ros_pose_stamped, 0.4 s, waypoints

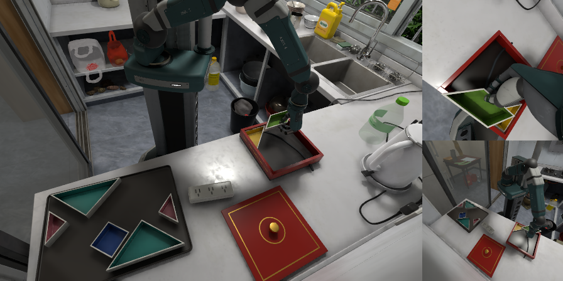R 115 548 861, -51 -33 -80, 67 43 -60, 2, tips 15 38 124, 21 55 125, 4 55 126. Base. Camera 809 308 1494, -65 -6 -76, -15 99 5
pose: {position: {x: 0.1153, y: 0.5481, z: 0.8609}, orientation: {x: -0.456, y: -0.831, z: 0.280, w: 0.152}}
gripper: {position: 0.0016}
thumb: {thumb_x: 0.0150, thumb_y: 0.0382, thumb_z: 0.1243}
index: {index_x: 0.0207, index_y: 0.0547, index_z: 0.1255}
middle: {middle_x: 0.0041, middle_y: 0.0550, middle_z: 0.1255}
base: {forward: 0.0000, left: 0.0000, turn_left: 0.000}

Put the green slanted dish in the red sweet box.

pose: {position: {x: 0.1123, y: 0.5527, z: 0.8607}, orientation: {x: -0.459, y: -0.829, z: 0.279, w: 0.153}}
gripper: {position: 0.0000}
thumb: {thumb_x: 0.0155, thumb_y: 0.0432, thumb_z: 0.1229}
index: {index_x: 0.0204, index_y: 0.0508, index_z: 0.1241}
middle: {middle_x: 0.0042, middle_y: 0.0531, middle_z: 0.1247}
base: {forward: 0.0003, left: 0.0000, turn_left: 0.000}
